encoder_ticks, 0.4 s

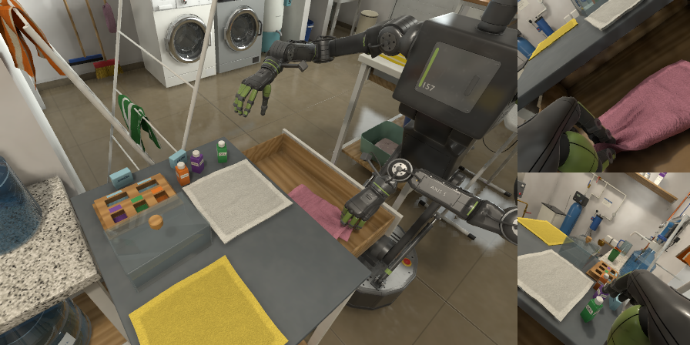R joints -11 62 17 114 69 -45 4, 475 -384 991, 36 19 -92, 91 17 39, 89, tips 15 -5 124, 21 97 127, 4 99 125, -13 100 122, -27 96 106. L joints 36 24 -84 110 -3 -78 87, 386 1 766, 8 -11 -99, -100 4 -9, 2, tips 15 -35 123, 22 -50 126, 4 -55 122, -12 -47 122, -28 -49 109. Torso joints 447. Base. Camera 982 231 1495, -48 -53 -70, -78 62 6
1926,2754,2242,3346,2837,1538,2091,89,15,-5,124,21,97,127,4,99,125,-13,100,122,-27,96,106,2459,2325,1092,3297,2016,1157,3035,2,15,-35,123,22,-50,126,4,-55,122,-12,-47,122,-28,-49,109,447,0,0,2048

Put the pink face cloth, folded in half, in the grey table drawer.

1926,2754,2242,3346,2837,1538,2091,89,15,-6,124,21,101,124,4,99,125,-13,100,122,-28,99,105,2459,2331,1094,3298,2025,1160,3031,0,19,-68,107,18,-28,115,4,-53,121,-12,-48,122,-27,-50,109,447,0,0,2048
